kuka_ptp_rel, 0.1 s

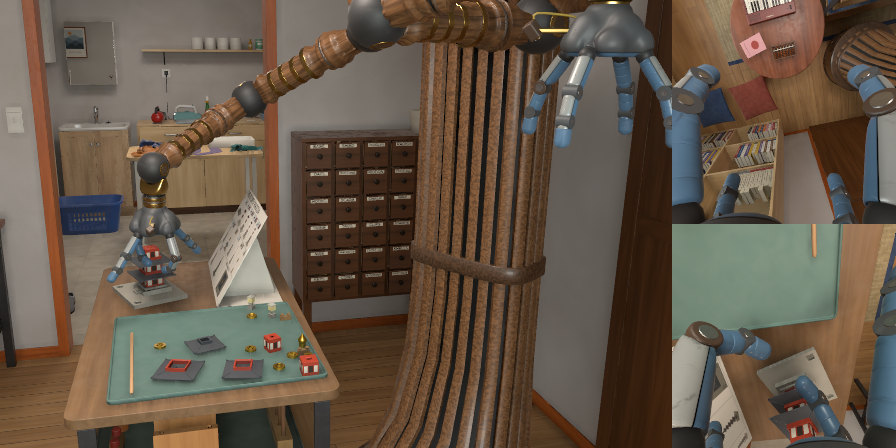R joints 80 65 -110 87 61 -72 99, 564 -572 141, -1 -6 -100, 13 -99 6, 49, tips 0 -34 164, 143 0 160, 0 34 164, -146 0 158. L joints -15 88 74 118 -96 -105 -13, 472 564 608, 0 0 -100, 0 -100 0, 195, tips 0 110 179, 110 0 179, 0 -110 179, -110 0 179. Torso joints 601. Base. Camera 1467 984 721, -69 -67 -25, -70 72 1

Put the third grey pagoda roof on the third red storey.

R: PTP_REL {A1 -2.13, A2 -0.47, A3 0.04, A4 -0.32, A5 0.06, A6 0.07, A7 -0.38}
